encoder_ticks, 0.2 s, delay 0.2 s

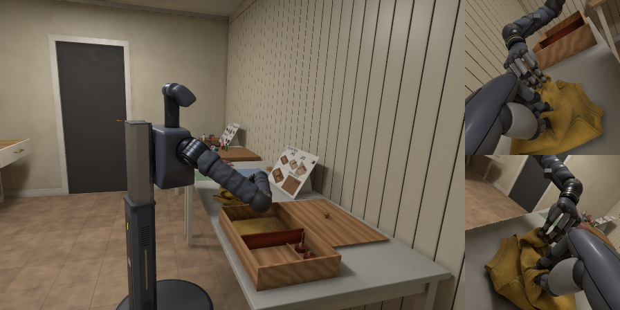R joints 44 44 -60 107 107 -50 -52, 421 -29 69, -9 42 -90, 3 91 42, 0, tips 11 36 124, 20 48 125, 3 50 127, -12 47 122, -28 49 110. L joints 59 57 -80 106 130 -44 -70, 421 95 69, -9 -42 -90, -3 91 -42, 0, tips 15 -36 125, 23 -51 126, 4 -51 126, -12 -47 121, -27 -48 109. Torso joints 661. Base. Camera -450 -1250 605, 55 81 -21, 83 -56 4
2551,2553,1361,3264,3270,1479,1461,0,11,36,124,20,48,125,3,50,127,-12,47,122,-28,49,110,2722,2697,1136,3260,3527,1543,1257,0,15,-36,125,23,-51,126,4,-51,126,-12,-47,121,-27,-48,109,661,0,0,2048

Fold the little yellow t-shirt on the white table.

2556,2571,1365,3304,3221,1521,1488,0,17,56,118,19,37,121,4,41,123,-12,46,122,-28,49,110,2730,2718,1143,3298,3495,1588,1267,0,17,-58,117,20,-38,121,4,-43,123,-12,-47,121,-27,-48,109,661,0,0,2048
